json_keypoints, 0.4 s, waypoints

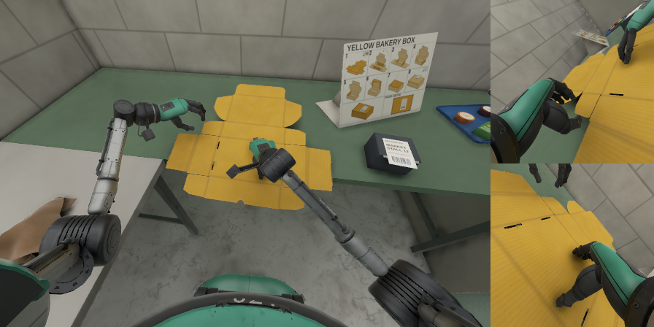R 510 -4 20, 24 0 -97, 93 28 23, 96, tips 14 -11 123, 21 106 124, 4 108 126, -13 107 122, -28 104 102. L 628 225 81, 36 -35 -86, -51 70 -50, 42, tips 16 -23 123, 21 -75 125, 4 -86 125, -12 -81 122, -27 -83 109. Base. Head 4 46. Camera 125 6 504, 61 5 -79, 7 -100 -1
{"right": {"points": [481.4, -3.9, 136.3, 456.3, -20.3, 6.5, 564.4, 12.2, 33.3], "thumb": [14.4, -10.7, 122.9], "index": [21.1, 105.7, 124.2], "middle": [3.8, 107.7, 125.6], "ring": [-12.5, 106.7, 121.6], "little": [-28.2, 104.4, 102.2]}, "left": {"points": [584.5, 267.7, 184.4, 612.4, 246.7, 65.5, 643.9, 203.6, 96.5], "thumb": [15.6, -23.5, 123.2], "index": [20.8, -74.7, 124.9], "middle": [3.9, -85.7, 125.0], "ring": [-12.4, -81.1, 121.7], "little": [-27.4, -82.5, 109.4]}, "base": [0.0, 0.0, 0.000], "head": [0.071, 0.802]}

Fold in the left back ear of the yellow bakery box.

{"right": {"points": [466.2, -2.7, 124.3, 457.0, -20.1, -7.6, 561.1, 12.6, 31.9], "thumb": [21.4, -8.7, 123.0], "index": [21.1, 105.6, 124.3], "middle": [3.4, 107.0, 125.7], "ring": [-12.6, 106.7, 121.6], "little": [-28.2, 104.3, 102.2]}, "left": {"points": [615.4, 275.2, 145.4, 653.1, 237.2, 32.1, 676.4, 187.9, 79.4], "thumb": [15.2, -13.1, 124.2], "index": [20.8, -80.2, 125.3], "middle": [3.9, -80.4, 125.3], "ring": [-12.5, -80.7, 121.7], "little": [-27.4, -82.6, 109.3]}, "base": [-0.1, 0.0, 0.000], "head": [0.069, 0.802]}
